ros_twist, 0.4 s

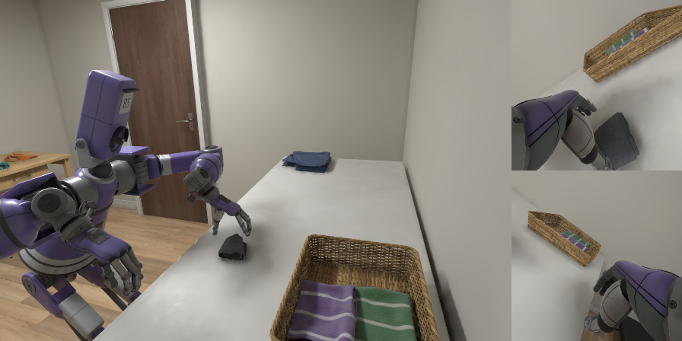R 458 -298 968, 17 0 -99, 99 0 17, 47, tips 15 16 124, 21 77 125, 4 78 125, -12 78 121. L 508 145 863, 3 0 -100, -98 -20 -3, 96, tips 15 12 123, 21 -105 124, 4 -106 126, -13 -106 121. Base. Camera 947 -735 1393, -34 89 -30, 94 34 -5

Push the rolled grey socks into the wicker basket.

right_twist: {linear: {x: 0.000, y: 0.000, z: 0.000}, angular: {x: 0.00, y: 0.00, z: 0.00}}
right_gripper: {position: 0.047}
right_thumb: {thumb_x: 0.000, thumb_y: 0.000, thumb_z: 0.000}
right_index: {index_x: 0.000, index_y: 0.000, index_z: 0.000}
right_middle: {middle_x: 0.000, middle_y: 0.000, middle_z: 0.000}
right_ring: {ring_x: 0.000, ring_y: 0.000, ring_z: 0.000}
left_twist: {linear: {x: 0.003, y: 0.000, z: -0.115}, angular: {x: 0.00, y: 0.08, z: 0.10}}
left_gripper: {position: 0.096}
left_thumb: {thumb_x: 0.000, thumb_y: 0.000, thumb_z: 0.000}
left_index: {index_x: 0.000, index_y: 0.000, index_z: 0.000}
left_middle: {middle_x: 0.000, middle_y: 0.000, middle_z: 0.000}
left_ring: {ring_x: 0.000, ring_y: 0.000, ring_z: 0.000}
cmd_vel: {linear: {x: 0.000, y: 0.000}, angular: {z: 0.000}}
